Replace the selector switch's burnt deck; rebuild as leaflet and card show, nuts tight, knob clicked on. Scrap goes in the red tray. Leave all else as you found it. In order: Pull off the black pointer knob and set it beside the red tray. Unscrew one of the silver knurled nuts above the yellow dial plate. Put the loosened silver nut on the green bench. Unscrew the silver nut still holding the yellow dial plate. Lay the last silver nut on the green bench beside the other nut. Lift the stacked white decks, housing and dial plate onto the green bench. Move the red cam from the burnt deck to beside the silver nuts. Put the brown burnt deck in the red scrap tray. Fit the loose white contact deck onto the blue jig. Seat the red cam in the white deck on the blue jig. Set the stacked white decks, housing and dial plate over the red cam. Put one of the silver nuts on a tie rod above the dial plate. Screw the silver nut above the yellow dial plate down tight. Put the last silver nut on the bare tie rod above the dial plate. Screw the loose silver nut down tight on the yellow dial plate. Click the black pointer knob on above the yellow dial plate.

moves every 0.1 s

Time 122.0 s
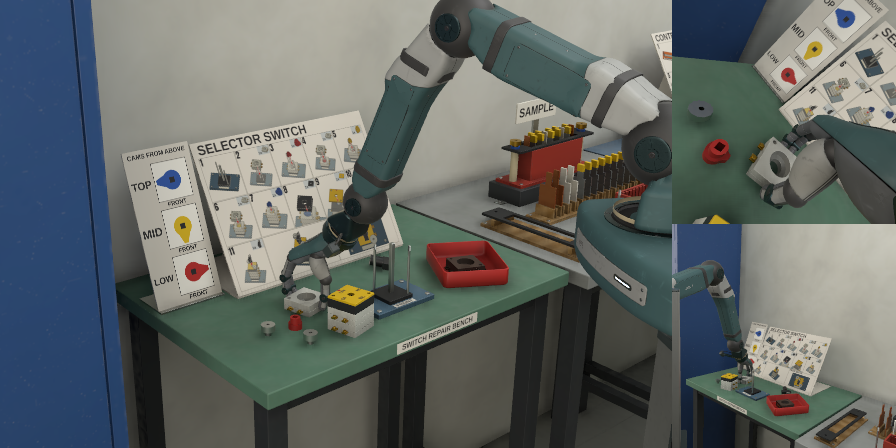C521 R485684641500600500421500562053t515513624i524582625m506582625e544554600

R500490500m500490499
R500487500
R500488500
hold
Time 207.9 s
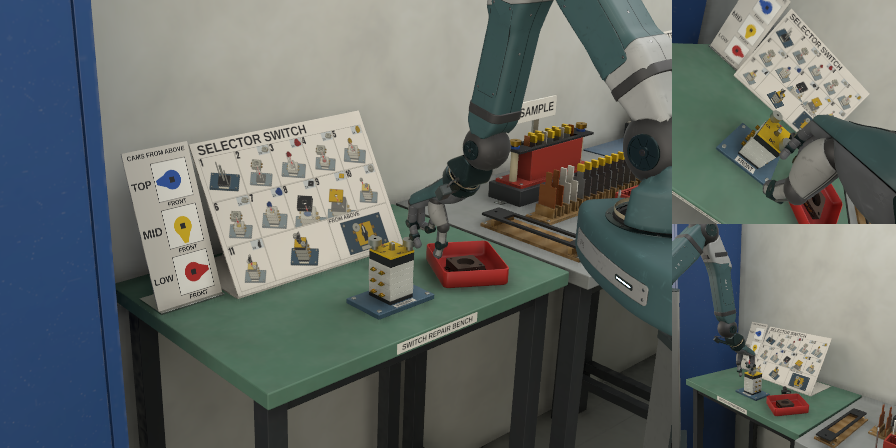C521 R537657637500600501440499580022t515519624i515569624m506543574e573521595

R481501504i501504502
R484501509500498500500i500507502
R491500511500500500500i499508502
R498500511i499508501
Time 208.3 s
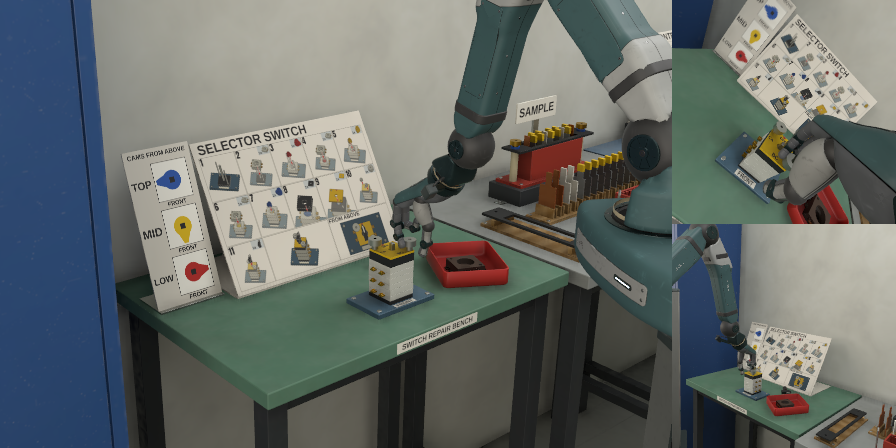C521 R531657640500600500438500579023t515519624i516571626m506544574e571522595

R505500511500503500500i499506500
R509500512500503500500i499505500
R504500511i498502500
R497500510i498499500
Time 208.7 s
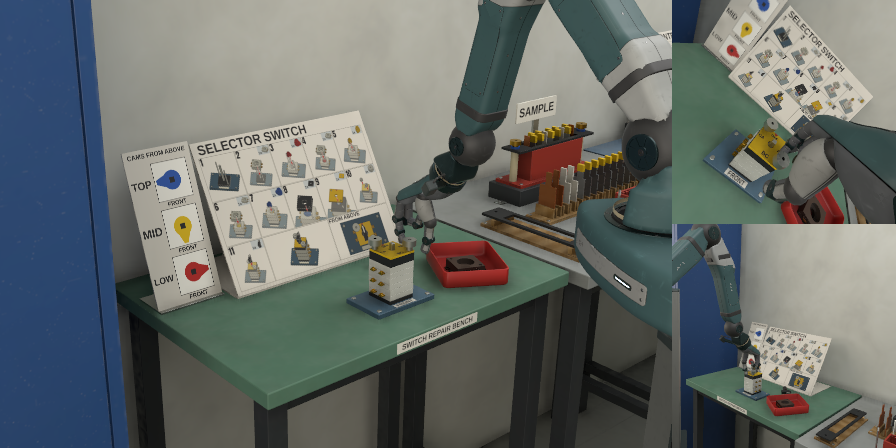C521 R533657644500600500441500580027t515519624i515579626m506544574e572523597

R495499506i499497499
Ri500496499
hold
hold
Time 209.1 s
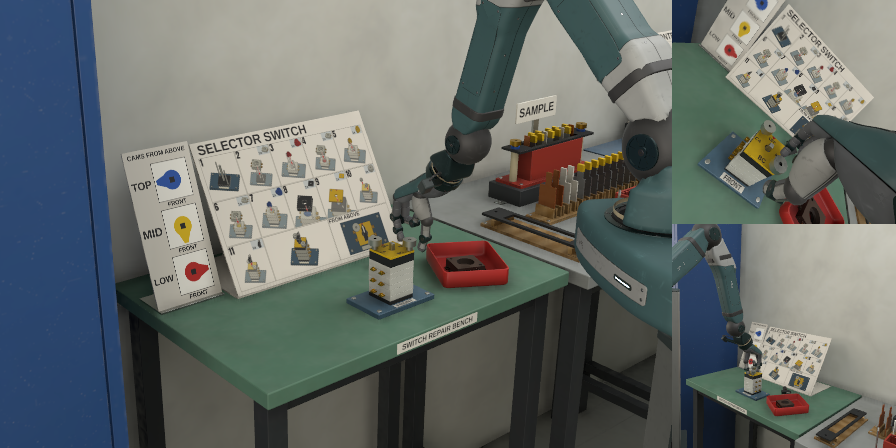C521 R532657646500600500441500580025t515519624i515575625m506544574e572523598

R509500498500502500500
R518501495500503500500
R519501493500503500500
R515501491
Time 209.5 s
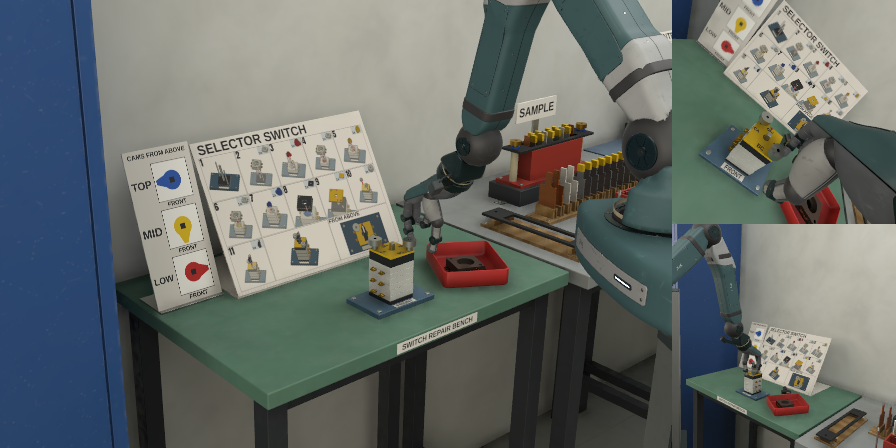C521 R537657644500600500443499582026t515519624i514577625m506544574e574522597

R508500489i501497500
R503500487500499500500
R497500487500497500500i501496500
R491500489500496499500
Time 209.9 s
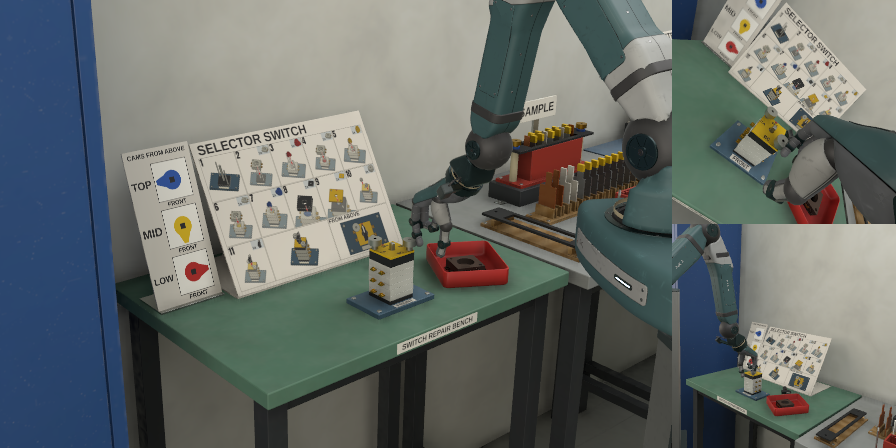C521 R539657639500600500442499582025t515519624i514574625m506544574e574521596

R484500492500496500500
R481501497500496500500i501502501
R482501504
R484501509i500507501
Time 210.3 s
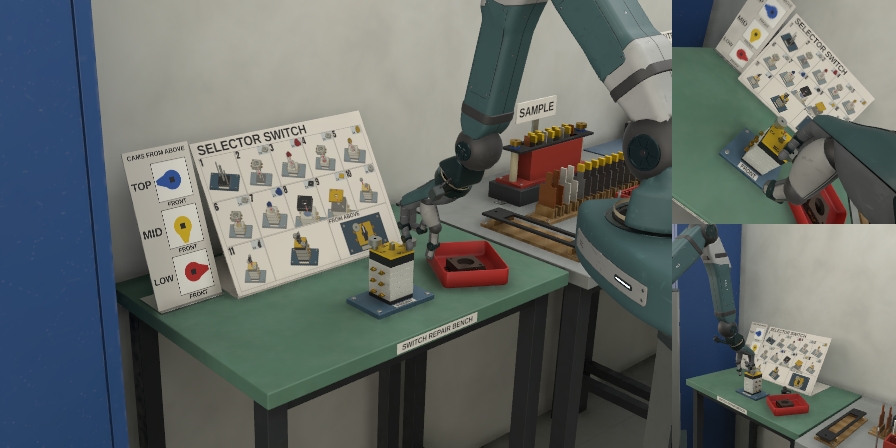C521 R533657638500600500438500579022t515519624i516568625m506544574e572522595

R491501512i499508501
R498500512500501500500i499508500
R505500511500503500500i499506500
R510500511500504500500i499505500
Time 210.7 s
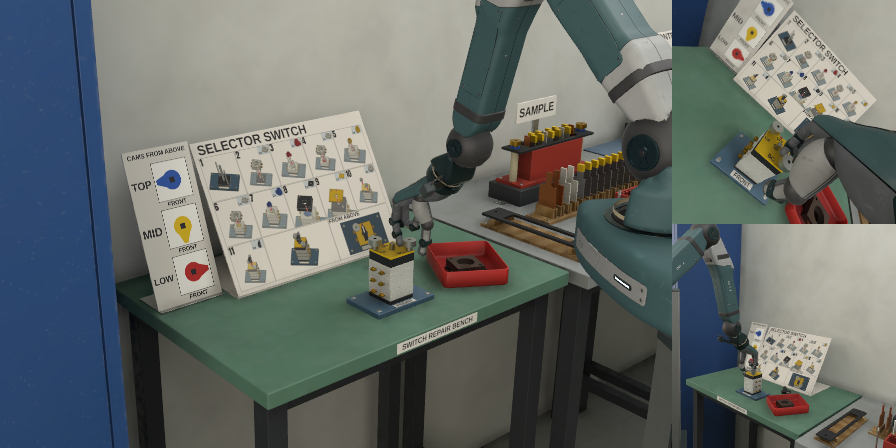C521 R532658642500600500440500580026t515519624i516577626m506544574e571523596

R512500509500503500500
R513500506500503500500i499498500
R513500501500503500500i499497500
R511499499i499496500
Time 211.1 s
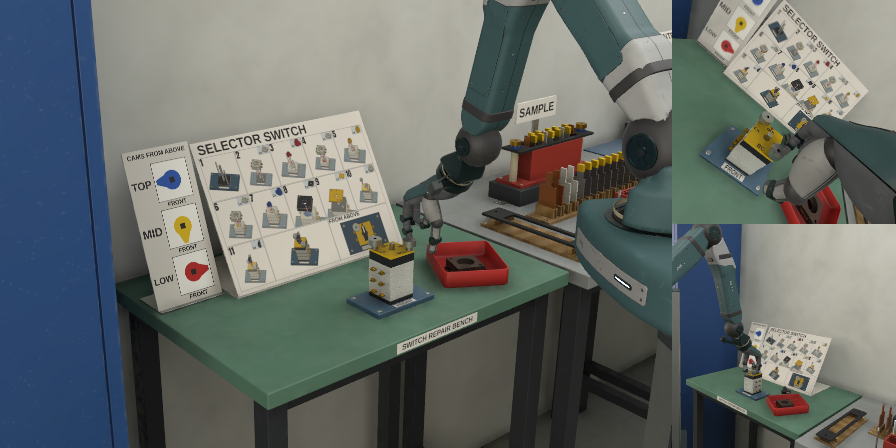C521 R537658644500600500443500582027t515519624i515578626m506544574e574522598

R504496506500501500500i500496500
R495494512
R485496509500498500500
R478499499500495500500
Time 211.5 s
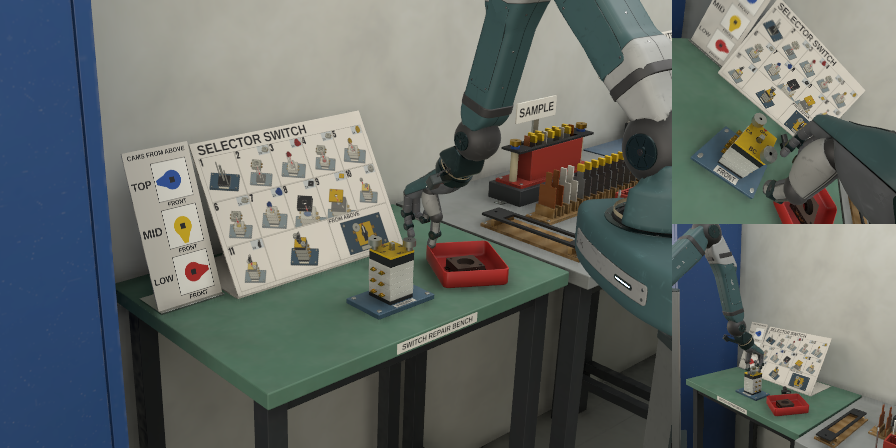C521 R535656647500600500443500582025t515519624i515575626m506544574e574522598

R480499487500494500500
R486500478500495500500
R498503480
R508506487
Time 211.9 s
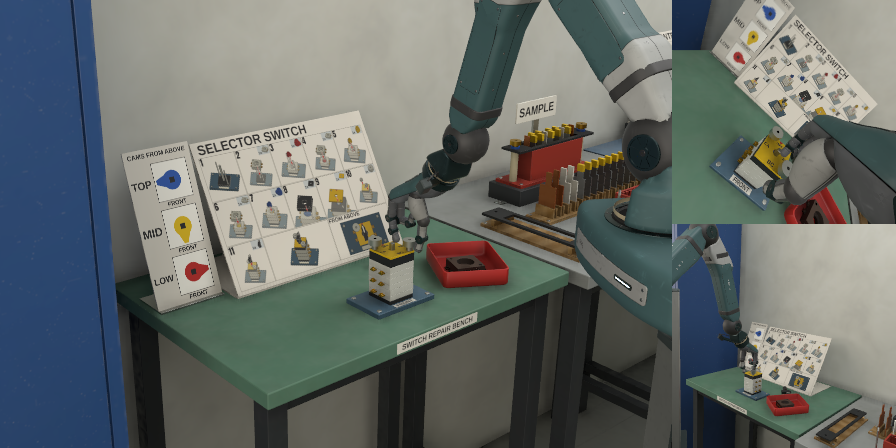C521 R530656641500600500438499578026t515519624i514576626m506544574e571522595

R507506497500501500500
R502502506500502500500
R504501510
R509501512500503500500i499499499
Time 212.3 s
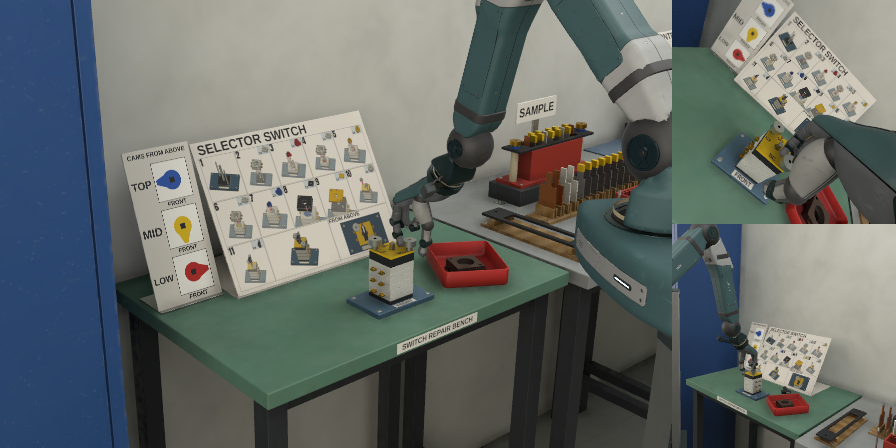C521 R532657641500600501439499579025t515519624i516575626m506544574e571523596

R513501510499504500500i499498499
R514500507499504500500
R515499502500503500500i500494499
R513499499500502500500
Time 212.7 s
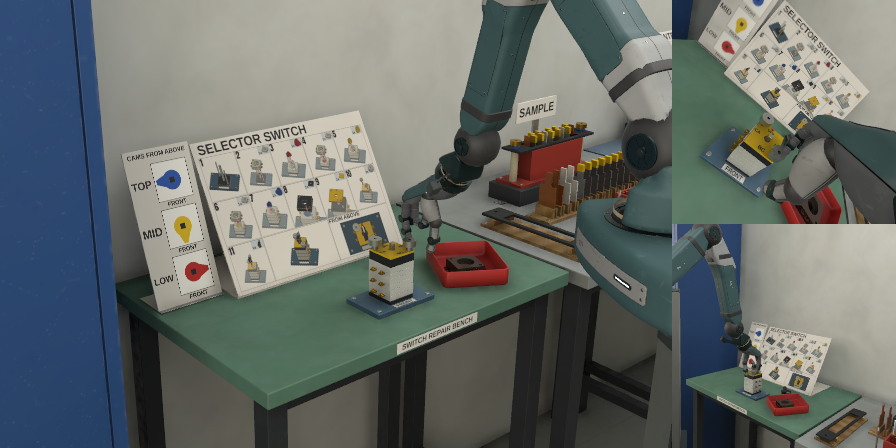C521 R536658644500600500443500582026t515519624i514577625m506544574e574522598

R505497505i500494500
R496494512i500495500
R485495509500498500500i500499500
R479498499500496500500i500501500
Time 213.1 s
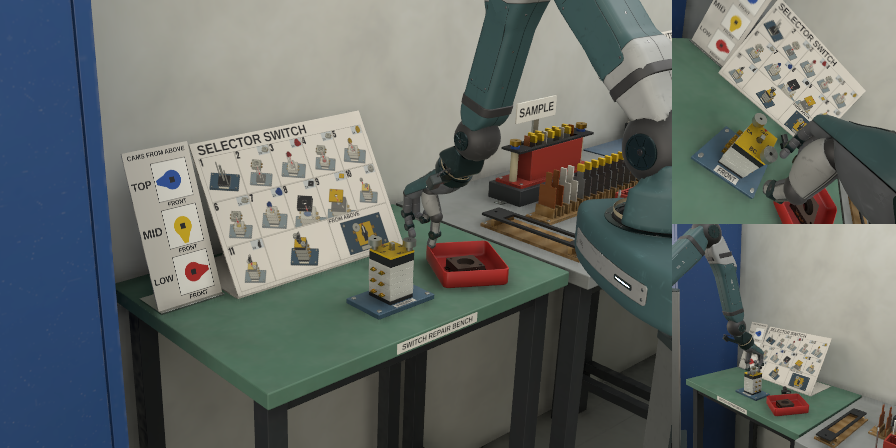C521 R535656647500600500443500582024t515519624i515572625m506544574e574522597

R480500487500495500500i500502500
R486501479500494500500
R498503481
R508505488500500500500
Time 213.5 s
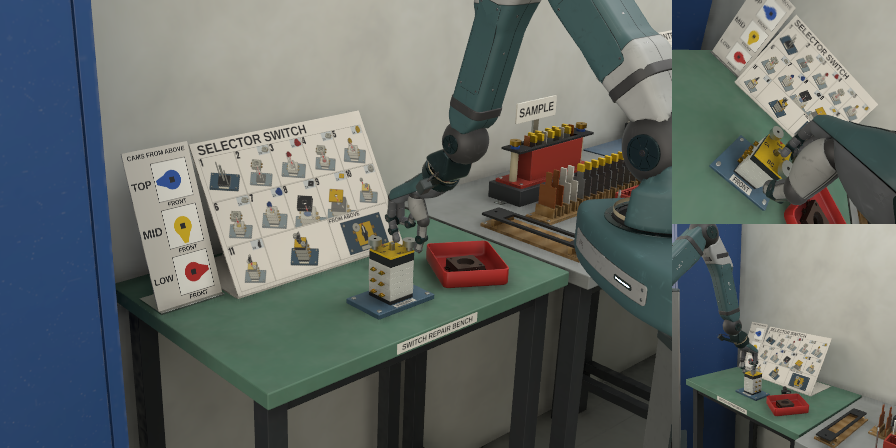C521 R530656641500600500437500578025t515519624i514575625m506544574e571522595

R507505498
R503502506500502500500
R504501510500503500500
R509501512500503500500i499500501
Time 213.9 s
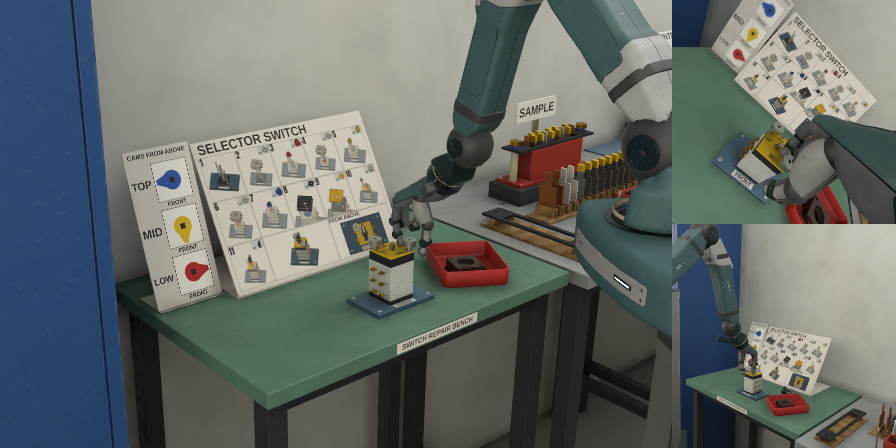C521 R531657641500600500439499579025t515519624i516574625m506544574e571522596

R513501511500504500500i499500501
R515501508499504500500
R515500502499503500500i499495499
R513499499500502500500i499494499
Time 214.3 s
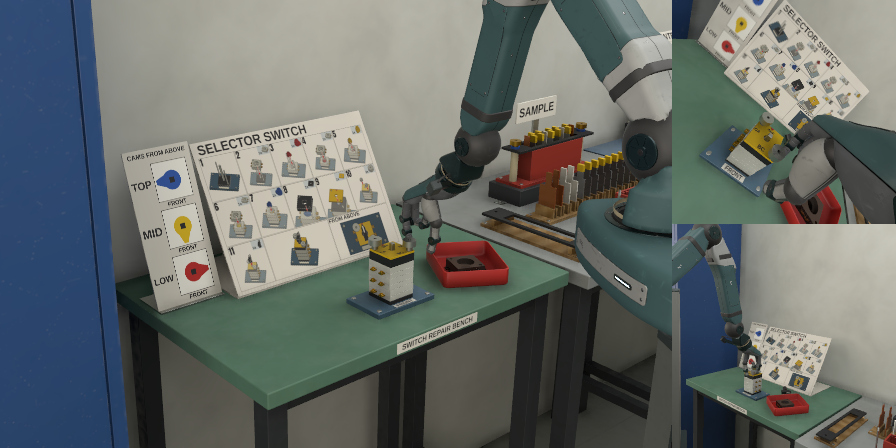C521 R537658644500600500443500582026t515519624i515577626m506544574e574522598

R505496505
R496494512500501500500i500496500
R486498508500498500500i501500500
R481503499500496500500
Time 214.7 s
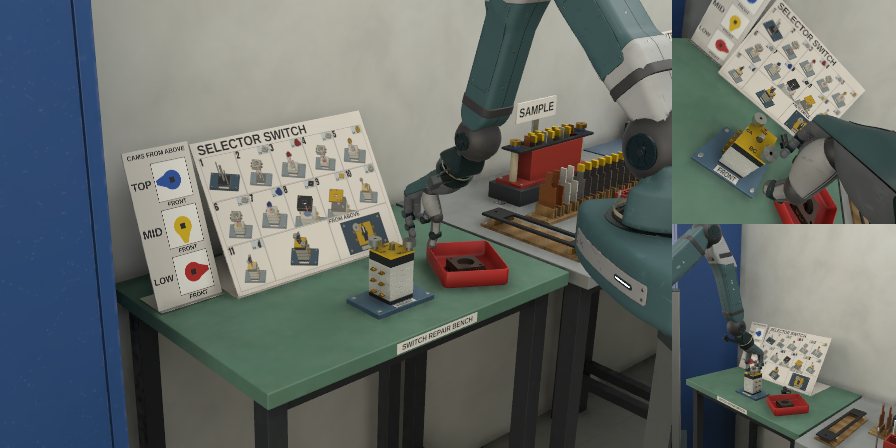C521 R536656647500600500443500582024t515519624i515573625m506543574e574522598

R486503496500497500500
R495501497
hold
hold
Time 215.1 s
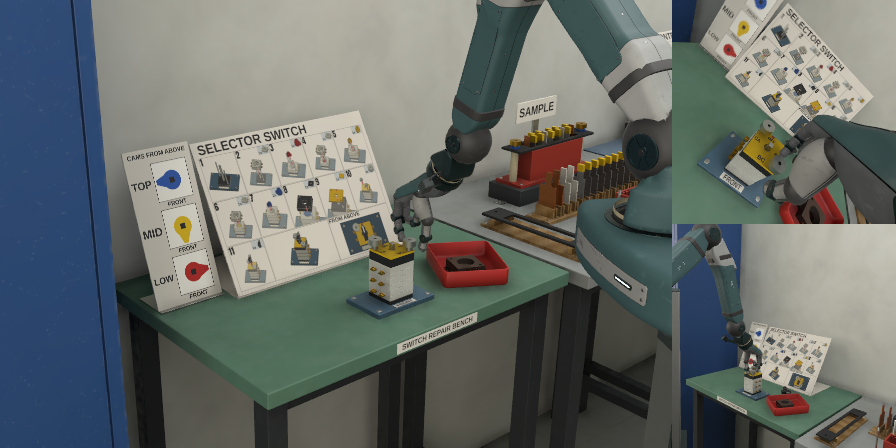C521 R532657646500600500441500581025t515519624i515574625m506544574e572523598

R498500500502495498500t500504500i500497500
R497501500505490495500t500505499i500495499
R497501500508484492500t500503500i500497500
R496501500510480490500t500505499i500495499m500500499
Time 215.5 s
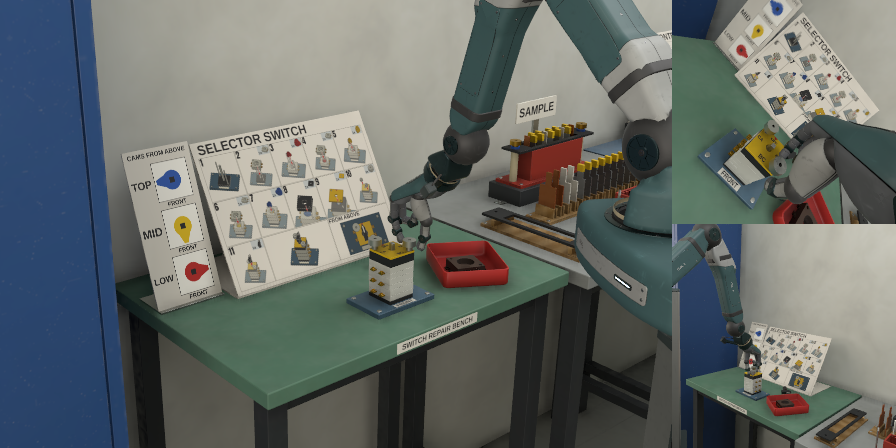C521 R531658646506600507430499572019t515523624i515570625m506544574e571524597

R496501498512479490500t500498500i500501500m500500501
R498501497513480491500t501506499i501494499m500500499
R499501497510485493500t500498501i500502501m500500501
R500501498507490496500t500504500i500496500m500500499
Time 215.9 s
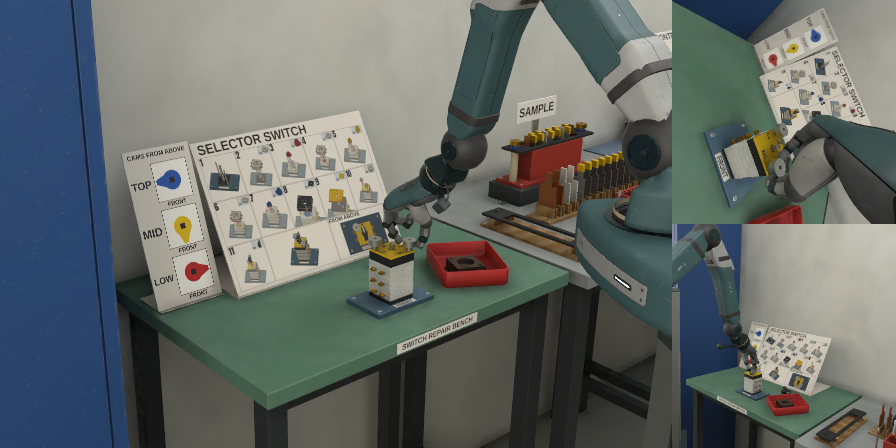C521 R531658646515595526413500550015t515526624i516567625m506543574e569524597

R500501499504495498500t500502501i499498501m500500501
Rt500501500i499499500
Rt501509498i501492498m500500499
Rt500504500i500495500m500501500
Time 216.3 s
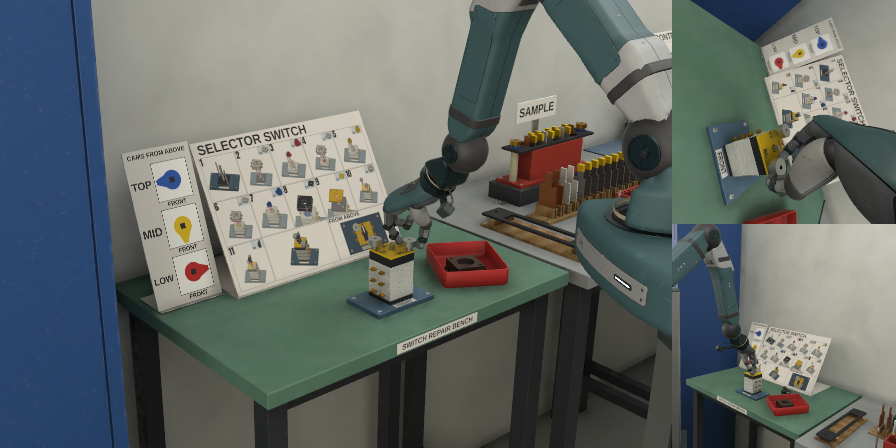C521 R531658646515594530411500545011t515528624i516565625m506543574e569524597

Rt500498501i500497501m500500501
Rt500504499i500497499m500500501
Rt501512496i502490496m500500497
R500500500499501500500t502519494i503484494m500500497
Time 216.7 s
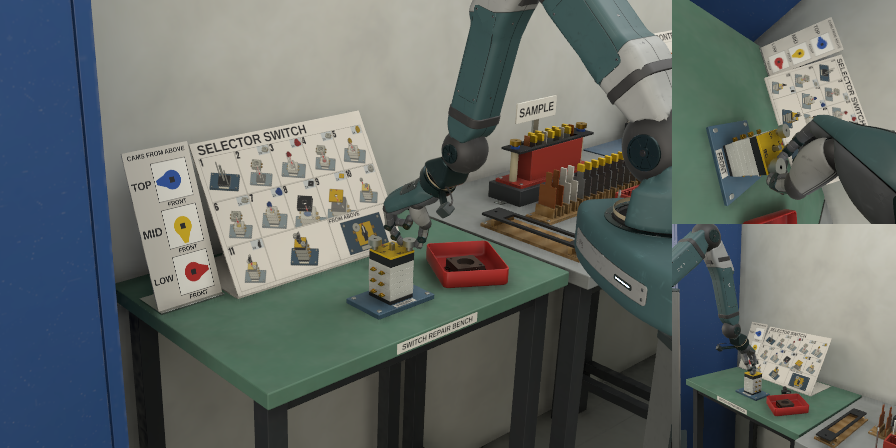C521 R531658646515594530411500546009t515529624i516563625m506544573e569524597

R500499501497505502500m500500497
R500499501494509504500t502518494i502484494m500500497
R500499502491514506500m500500497
R501499502489517507500m500500497
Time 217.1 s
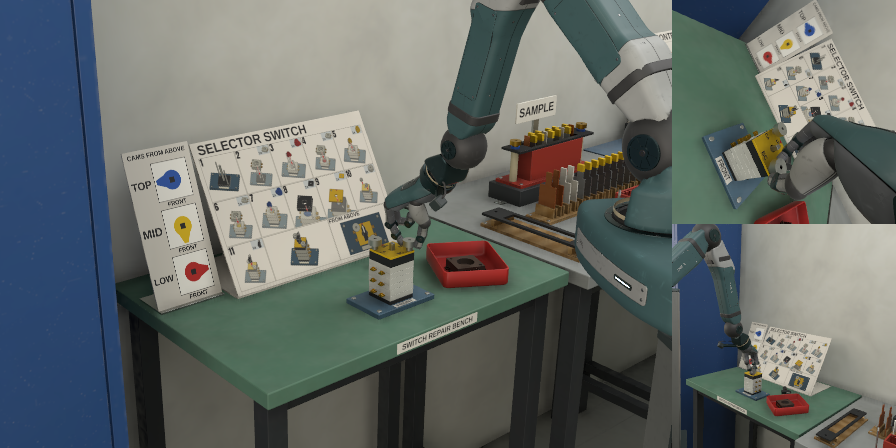C521 R531658646512598518419499559008t514530624i516562624m506544569e570524597

R501498503489518508500m500500497
R502499503490519509500
R502499502491519510500t505519495i502485495m500500497
R502499502491519510500
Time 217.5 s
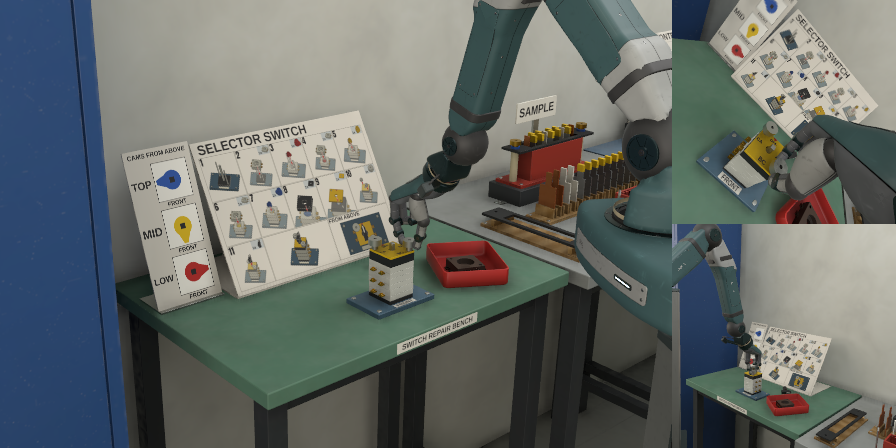C521 R531658646501600502439499579008t513530624i516562625m506544566e571524598

R503499502492519511500m500500497
R503499502493519511500
R503500502494519512500t507518494m500501498
R503500501495518513500
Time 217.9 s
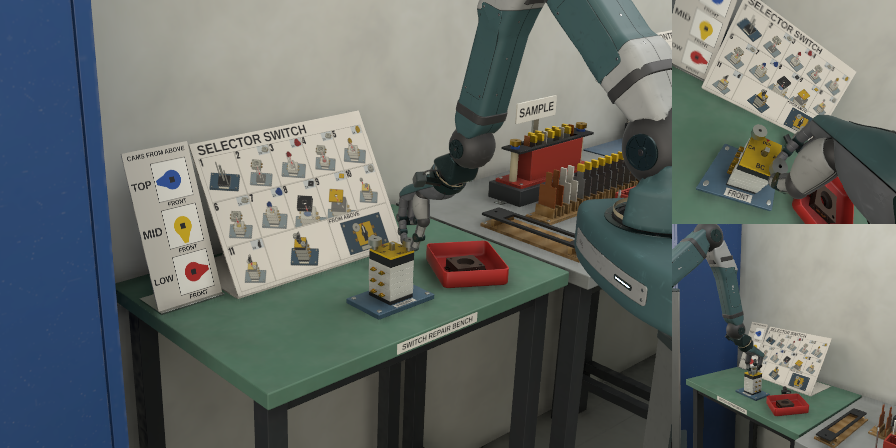C521 R531658647483598494463499593008t513530624i516562625m506545563e572524599

R503500501495518513500
R503500501496517513500
R503500500497514511500
R502500500498510509500
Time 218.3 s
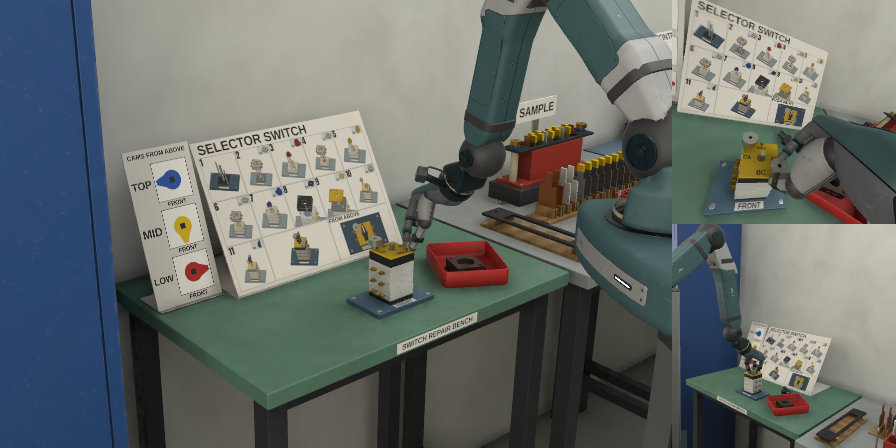C521 R531658646465593495484500599008t513530624i516563625m506545562e572525601

R501500501499506505500t508518494
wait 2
Rt507514496i501488496
Rt502505499i500496499
Rt500499500i500501500
Rt500497500i500503500
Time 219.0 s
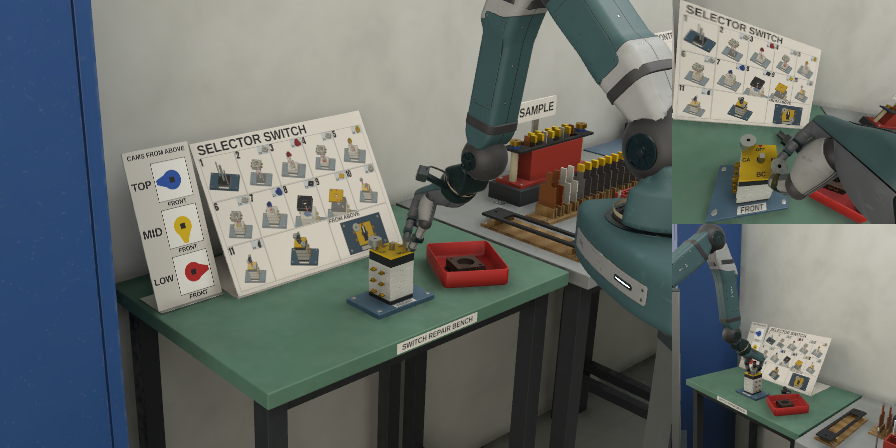C521 R531658647462592495488500599011t512528624i516563625m506545562e572526601

R501500500t500496500i500505500
Rt502494500i500508500m500499505
Rt503495500i500506500m500499506
Ri499503500m500500506
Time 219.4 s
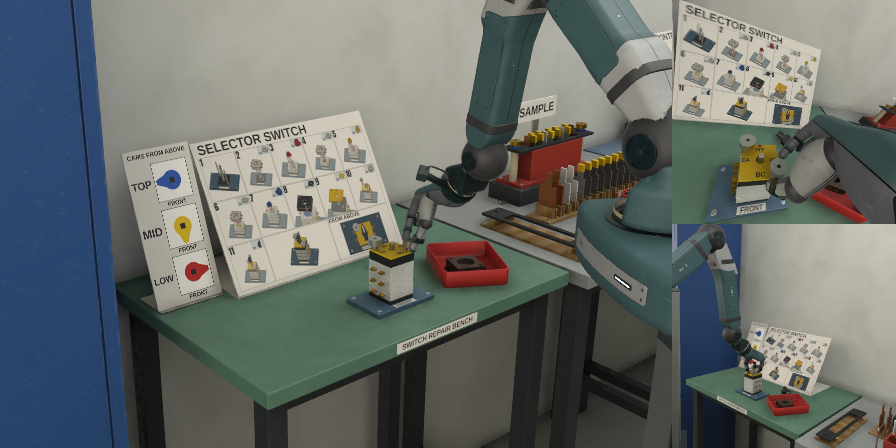C521 R532658647462592495488500599020t514522624i516571625m506544567e572526601

Rt501499500m500500506
Rm500500505
Rm500500504
hold
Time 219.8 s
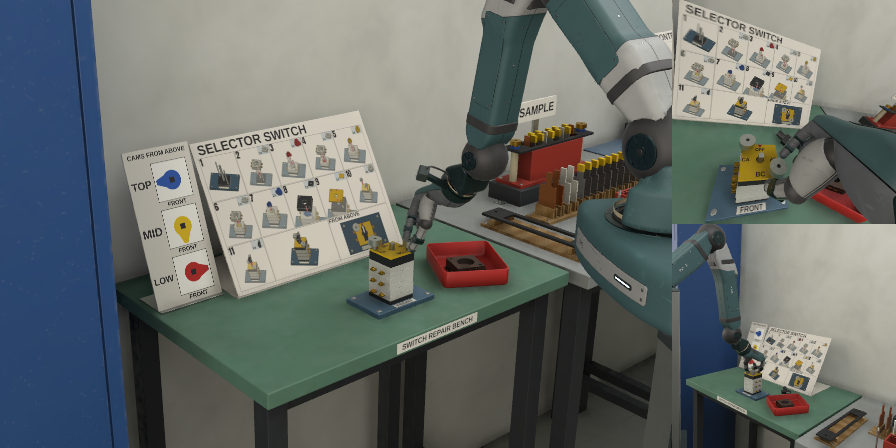C521 R532658647462592495488500599021t515521624i515572625m506544573e572526601

hold
R499500500501495496500t501503500i500498500
R498499500502489491500t501509499i501492499m500500498
R497499500504483486500t500504500i500497500m499500500
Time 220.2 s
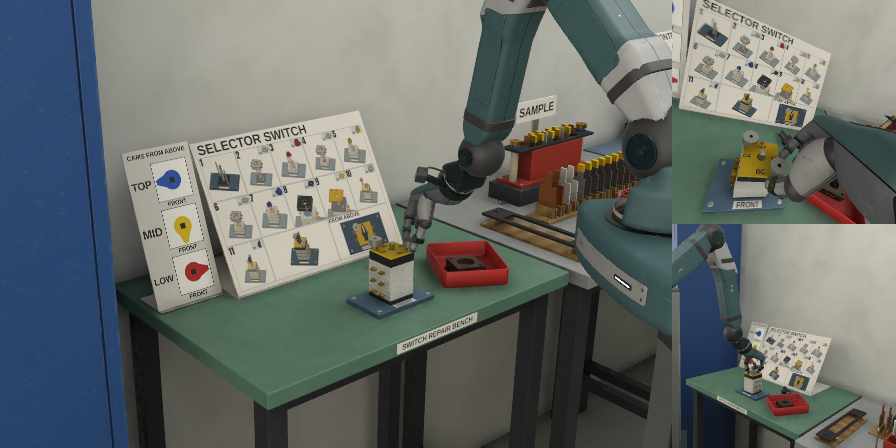C521 R531658647471595494477499597014t515526624i516567625m506544573e572525600

R496499500506477483500t500498501i500502501m500500501
R496499500508473481500t500496501
R496499499510472482500m500500501
R496499497511471483500
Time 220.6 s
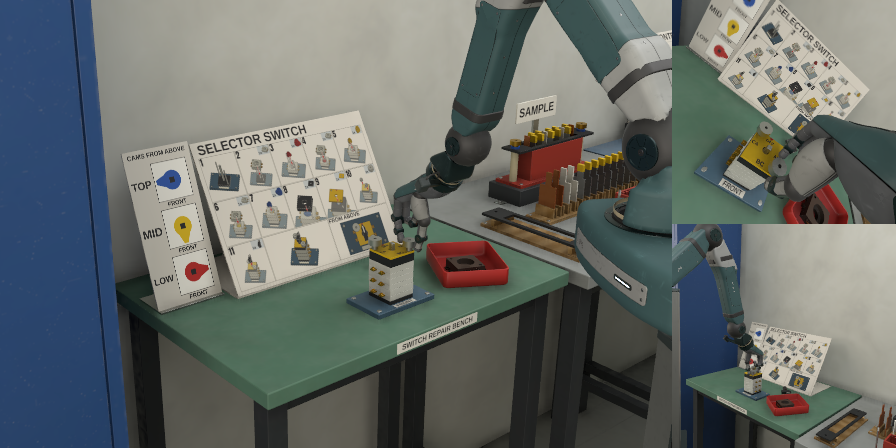C521 R531658647499600500441499581019t515523625i516571626m506544574e572524598

R497500497513471484500
R498500497515473487500
R498501496515475489500
R498501496512481491500
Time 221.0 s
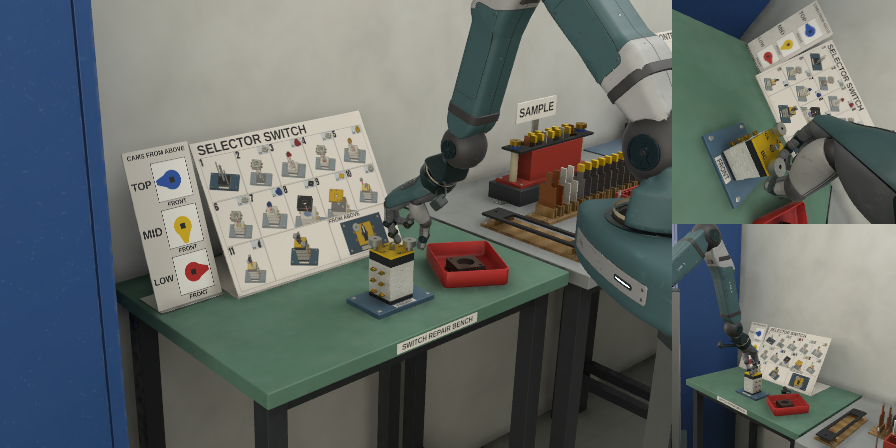C521 R531658646514596524415499553019t515523625i516571626m506544574e570524597

R499501497508488494500t500506500i500494500
R500500499504494497500
Rt500506500i500493500
Rt500505500i500494500
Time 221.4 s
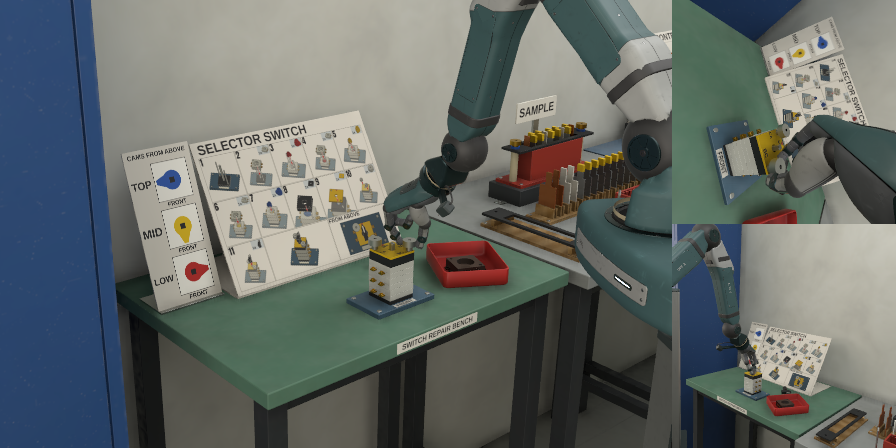C521 R531658646516594530411500546011t515528625i516565626m506544574e569524597

Rt500503499i500496499
Rt500510497i501490497m500500498
Rt501517494i502484494m500500497
R500500500497504502500t502520493i503482493m500500497
R500499501494510504500t502521493i503481493m500500497
